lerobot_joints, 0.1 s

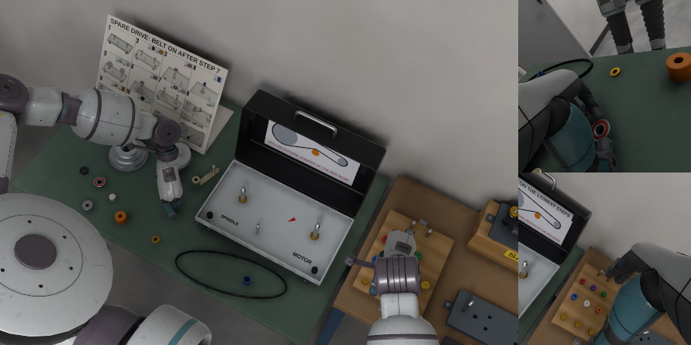R joints -7 74 19 125 61 -70 31, 520 -474 1116, 0 0 -100, 100 0 0, 119, tips 21 -14 152, 30 130 154, 6 130 155. L joints 82 41 -112 87 121 -61 -106, 527 166 799, -1 0 -100, 71 71 0, 15, tips 24 -33 133, 26 -83 134, 9 -54 82. Torso joints 565. Base. Camera -144 -411 2537, 45 20 -87, 48 -88 5
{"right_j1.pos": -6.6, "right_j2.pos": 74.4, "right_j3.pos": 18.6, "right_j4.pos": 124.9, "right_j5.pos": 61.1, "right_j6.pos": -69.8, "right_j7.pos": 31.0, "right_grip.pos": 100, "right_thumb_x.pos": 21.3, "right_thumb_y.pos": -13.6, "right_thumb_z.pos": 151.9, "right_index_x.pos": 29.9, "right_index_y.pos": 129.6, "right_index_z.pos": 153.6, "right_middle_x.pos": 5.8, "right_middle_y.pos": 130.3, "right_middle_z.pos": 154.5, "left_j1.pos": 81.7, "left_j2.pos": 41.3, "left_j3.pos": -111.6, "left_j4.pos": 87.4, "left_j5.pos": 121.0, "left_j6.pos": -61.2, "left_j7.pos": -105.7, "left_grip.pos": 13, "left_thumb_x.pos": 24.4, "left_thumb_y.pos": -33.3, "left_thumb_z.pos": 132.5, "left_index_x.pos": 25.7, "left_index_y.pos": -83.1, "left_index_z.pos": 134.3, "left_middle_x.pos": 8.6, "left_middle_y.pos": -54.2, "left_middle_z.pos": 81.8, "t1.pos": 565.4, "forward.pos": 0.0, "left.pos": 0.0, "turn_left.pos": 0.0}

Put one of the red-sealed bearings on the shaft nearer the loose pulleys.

{"right_j1.pos": -6.8, "right_j2.pos": 74.2, "right_j3.pos": 19.1, "right_j4.pos": 125.0, "right_j5.pos": 61.2, "right_j6.pos": -70.0, "right_j7.pos": 30.8, "right_grip.pos": 100, "right_thumb_x.pos": 21.2, "right_thumb_y.pos": -13.5, "right_thumb_z.pos": 151.9, "right_index_x.pos": 30.0, "right_index_y.pos": 129.5, "right_index_z.pos": 153.6, "right_middle_x.pos": 5.7, "right_middle_y.pos": 130.2, "right_middle_z.pos": 154.5, "left_j1.pos": 83.9, "left_j2.pos": 42.1, "left_j3.pos": -111.5, "left_j4.pos": 89.8, "left_j5.pos": 121.3, "left_j6.pos": -61.2, "left_j7.pos": -103.5, "left_grip.pos": 0, "left_thumb_x.pos": 25.1, "left_thumb_y.pos": -39.4, "left_thumb_z.pos": 130.5, "left_index_x.pos": 26.7, "left_index_y.pos": -76.5, "left_index_z.pos": 131.8, "left_middle_x.pos": 8.6, "left_middle_y.pos": -54.2, "left_middle_z.pos": 79.8, "t1.pos": 565.0, "forward.pos": 0.0, "left.pos": -0.1, "turn_left.pos": 0.0}
